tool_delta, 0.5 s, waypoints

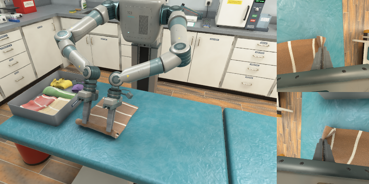R -264 669 705, -15 90 -42, 29 44 85, 5. L -130 670 651, -14 90 -42, -28 -44 -85, 5. Base. Camera 724, 1 56 83, 100 -3 0

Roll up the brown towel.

R500501498503500499501 L499500499497500500499 B500500500
